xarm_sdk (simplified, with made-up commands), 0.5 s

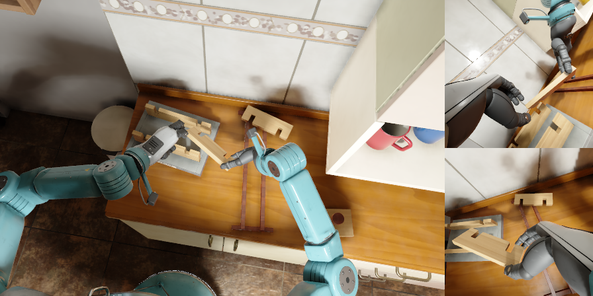R 516 -159 137, -18 79 -59, 63 -37 -68, 47, tips 15 15 124, 21 77 125, 4 78 125. L 532 -13 189, 44 -16 -89, -77 45 -46, 30, tips 15 -24 124, 21 -69 126, 4 -69 125. Base. Camera 202 -178 1044, 36 5 -93, 16 -99 1
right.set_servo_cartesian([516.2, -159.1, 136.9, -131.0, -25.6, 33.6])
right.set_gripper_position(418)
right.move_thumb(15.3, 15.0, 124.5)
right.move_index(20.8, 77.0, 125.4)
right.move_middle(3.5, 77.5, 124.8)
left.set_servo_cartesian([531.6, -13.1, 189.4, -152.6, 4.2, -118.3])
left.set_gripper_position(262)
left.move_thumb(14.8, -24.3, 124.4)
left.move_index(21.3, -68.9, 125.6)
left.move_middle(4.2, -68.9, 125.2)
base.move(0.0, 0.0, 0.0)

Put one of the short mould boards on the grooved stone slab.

right.set_servo_cartesian([516.2, -108.4, 160.3, -117.7, -15.5, 19.6])
right.set_gripper_position(287)
right.move_thumb(17.3, 45.0, 117.3)
right.move_index(20.4, 57.4, 121.4)
right.move_middle(3.9, 66.1, 122.1)
left.set_servo_cartesian([519.8, -38.4, 216.4, -147.6, 22.0, -120.1])
left.set_gripper_position(265)
left.move_thumb(14.7, -24.5, 124.6)
left.move_index(21.1, -69.3, 125.4)
left.move_middle(4.3, -68.7, 125.1)
base.move(0.0, -0.2, 0.0)
